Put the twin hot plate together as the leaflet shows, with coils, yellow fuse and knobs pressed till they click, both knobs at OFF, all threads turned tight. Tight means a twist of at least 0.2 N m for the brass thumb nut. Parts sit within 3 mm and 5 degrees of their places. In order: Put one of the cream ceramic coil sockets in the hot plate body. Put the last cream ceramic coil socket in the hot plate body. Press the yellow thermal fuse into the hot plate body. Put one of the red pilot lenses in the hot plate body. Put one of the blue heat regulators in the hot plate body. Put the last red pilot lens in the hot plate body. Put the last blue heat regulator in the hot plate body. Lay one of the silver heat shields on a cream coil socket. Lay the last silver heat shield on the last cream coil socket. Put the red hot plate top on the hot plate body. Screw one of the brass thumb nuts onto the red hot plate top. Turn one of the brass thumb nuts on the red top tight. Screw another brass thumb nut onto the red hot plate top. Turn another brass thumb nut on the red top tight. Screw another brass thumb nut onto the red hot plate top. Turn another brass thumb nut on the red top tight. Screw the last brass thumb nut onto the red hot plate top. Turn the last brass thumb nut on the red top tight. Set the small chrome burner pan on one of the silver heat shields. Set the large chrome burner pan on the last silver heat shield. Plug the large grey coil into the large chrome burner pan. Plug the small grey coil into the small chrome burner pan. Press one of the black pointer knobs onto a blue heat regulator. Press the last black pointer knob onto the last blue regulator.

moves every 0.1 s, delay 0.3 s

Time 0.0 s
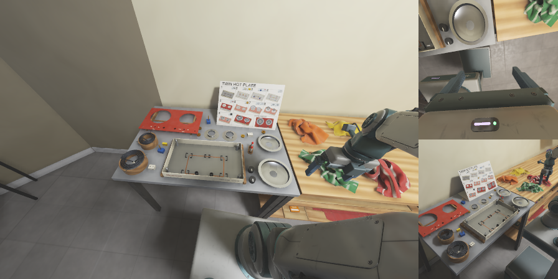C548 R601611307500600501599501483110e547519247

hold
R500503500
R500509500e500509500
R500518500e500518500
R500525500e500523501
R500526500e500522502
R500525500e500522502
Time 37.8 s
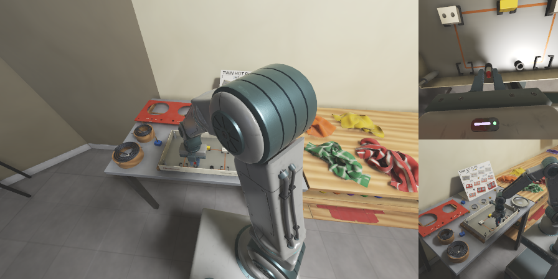C548 R482640342499600500600501491020e515525284

R460493528502503499500
R454502532502504499500
R454505532502504500500
R454506533502504500500e463526522
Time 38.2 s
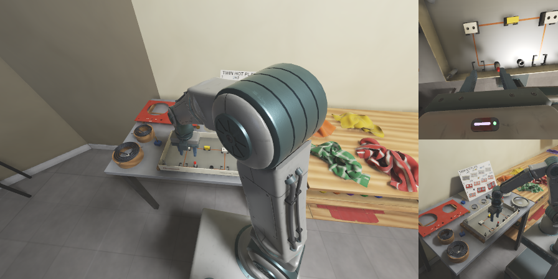C548 R471630350500600502599500487052e511527285

R454507533503504500500e463529521
R453507532503504500500e465532521
R455506532503504500500
R455506533502504500500
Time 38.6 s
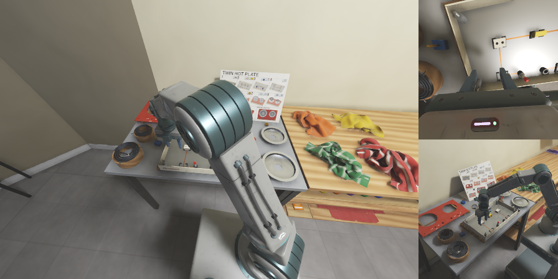C548 R452632363501600505598499482052e496538295

R456506532502504500500
R461506529502504500500
R468504523502503501500
R481502514502502501500
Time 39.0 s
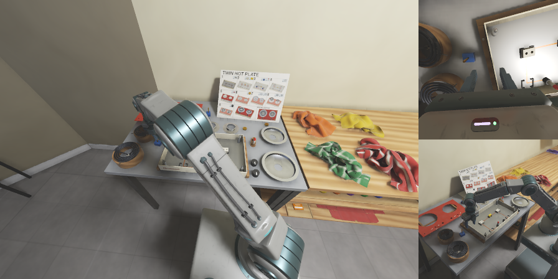C548 R434634376503600508597499476052e483554305

hold
hold
hold
hold
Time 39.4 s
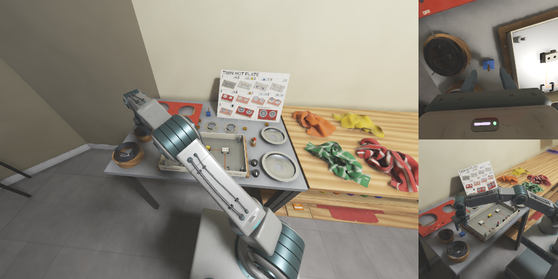C548 R425636383503599510596500473052e478565310

hold
R501509500
R501520500
R501527500
R500526500
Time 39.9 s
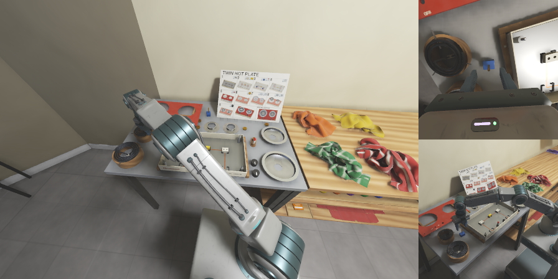C548 R425635383503599510596500473052e478564310

R501526499
R501524500
R500516500
R500507500
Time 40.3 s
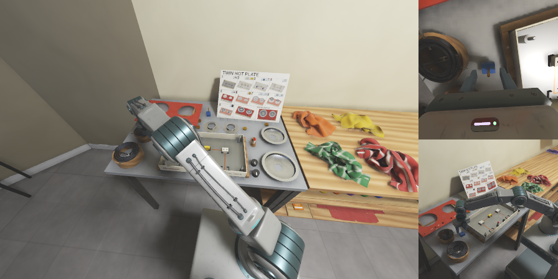C548 R425646383503599510596500473052e476567311

R500502500
hold
R501500500501499500475
hold
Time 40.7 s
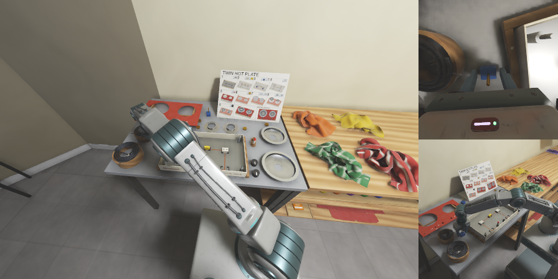C548 R425652383503599510596500473052e475569311

hold
hold
hold
R500500500500500500492
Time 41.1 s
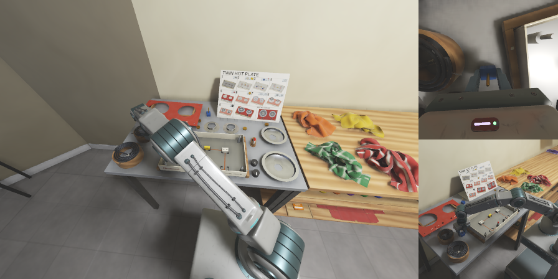C548 R425652383503599511597500474035e475568311

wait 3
R502483499
R506466497
R515456493
R526460488500499500500
R536470483500498500500
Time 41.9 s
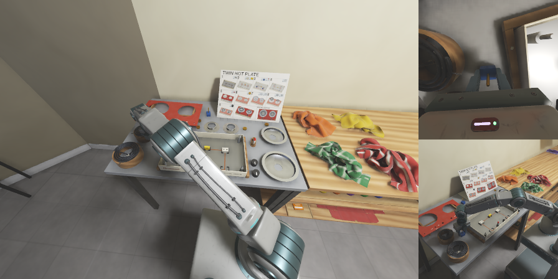C548 R426648383503599511597500474035e477565310

R544481479499497500500
R548494477499497500500
R549502477500497499500
R549505476500497499500e525472479
